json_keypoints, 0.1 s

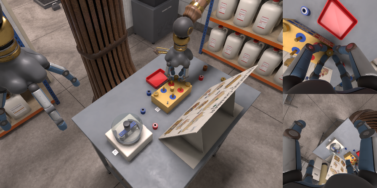R 412 -627 373, 0 0 -100, 10 99 0, 195, tips 0 -110 179, 109 0 179, 0 109 179, -109 0 179. L 522 -47 83, 0 0 -100, -95 30 0, 32, tips 0 26 179, 26 0 179, 0 -26 179, -26 0 179. Base. Camera 868 -687 816, -43 46 -78, 76 65 -5
{"right": {"points": [412.3, -627.5, 492.7, 401.2, -734.6, 372.7, 423.2, -520.4, 372.7], "thumb": [0.0, -109.6, 178.9], "index": [109.4, 0.0, 179.0], "middle": [0.0, 109.4, 179.0], "ring": [-109.4, 0.0, 179.0]}, "left": {"points": [522.1, -47.4, 203.4, 497.3, -39.6, 83.3, 547.3, -55.2, 83.4], "thumb": [0.0, 26.1, 178.6], "index": [26.2, 0.4, 178.6], "middle": [0.3, -25.9, 178.8], "ring": [-26.4, 0.0, 178.9]}, "base": [0.0, 0.0, 0.000]}

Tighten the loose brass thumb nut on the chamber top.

{"right": {"points": [412.3, -627.9, 492.2, 401.2, -735.0, 372.2, 423.2, -520.7, 372.2]}, "left": {"points": [522.3, -47.9, 200.5, 497.1, -39.9, 80.5, 547.7, -55.7, 80.5], "thumb": [0.0, 26.7, 179.4], "index": [26.5, 0.1, 178.7], "middle": [0.7, -26.3, 178.8], "ring": [-26.3, -0.6, 178.9]}, "base": [0.0, 0.2, 0.000]}
